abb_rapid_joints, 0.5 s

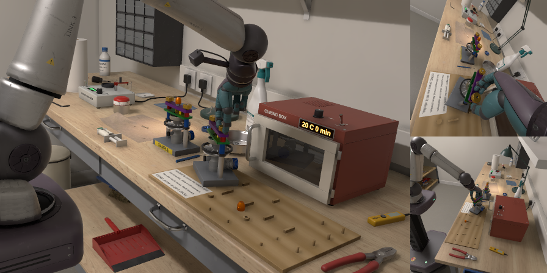R joints -4 23 -13 94 47 58 -91, 549 60 163, 0 -1 -100, 50 86 -1, 30, tips 15 24 124, 24 69 125, 7 69 125, -10 40 66, -22 39 59. Torso joints 666. Base. Camera -97 -702 456, 58 75 -31, 80 -59 7
MoveAbsJ [-4.1,22.7,-12.7,93.8,46.9,57.7,-90.8], vmax, fine, tool0;
g_MoveTo 29.9;
Set_thumb [14.6,24.4,124.0];
Set_index [23.6,69.3,125.4];
Set_middle [6.5,69.2,125.3];
Set_ring [-10.1,40.1,66.1];
Set_little [-21.7,38.8,59.1];
Set_torso [665.7];
Set_base [0.0,0.0,0.0];

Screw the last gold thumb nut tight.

MoveAbsJ [0.4,34.3,-8.0,75.9,39.6,85.0,-116.5], vmax, fine, tool0;
g_MoveTo 20.1;
Set_thumb [14.6,28.4,124.0];
Set_index [23.7,63.2,125.4];
Set_middle [6.5,63.1,125.4];
Set_ring [-10.1,40.1,66.2];
Set_little [-21.2,39.1,58.8];
Set_base [0.0,-0.1,0.0];
